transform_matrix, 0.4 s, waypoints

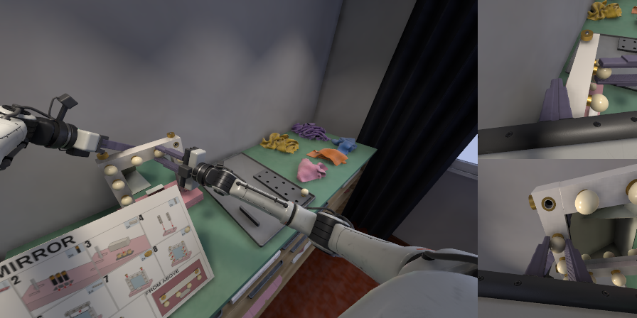R 703 -52 272, 83 55 12, -8 34 -94, 30. L 765 30 286, 48 -62 -62, -79 -61 0, 0. Base. Head -30 33. Camera 147 -45 566, 73 -42 -55, -50 -87 0
right matrix: 0.556 -0.084 0.827 0.703 -0.766 0.336 0.548 -0.052 -0.324 -0.938 0.123 0.272; gripper: 0.030
left matrix: 0.374 -0.792 0.482 0.765 -0.488 -0.610 -0.624 0.030 0.788 -0.002 -0.615 0.286; gripper: 0.000
base: 0.000 0.000 0.000
head: -0.524 0.577

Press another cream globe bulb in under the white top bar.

right matrix: 0.553 -0.083 0.829 0.716 -0.768 0.335 0.546 -0.049 -0.323 -0.938 0.122 0.272; gripper: 0.020
left matrix: 0.379 -0.797 0.471 0.761 -0.491 -0.604 -0.628 0.027 0.784 0.007 -0.620 0.279
